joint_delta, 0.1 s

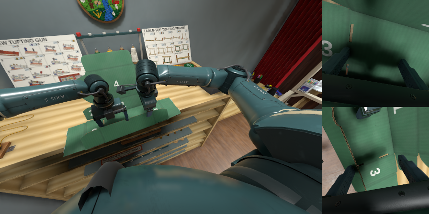R joints 78 36 -77 116 -116 95 -15, 458 -105 80, 35 1 -93, 93 1 35, 90. L joints 93 20 -103 90 -88 78 -107, 471 47 15, 1 0 -100, 5 -100 0, 100. Torso joints 348. Base. Camera 101 -32 428, 65 -28 -71, -39 -92 0

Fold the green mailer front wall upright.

R491493490469481479481499 L486497492493495489495499 T499 B500500500
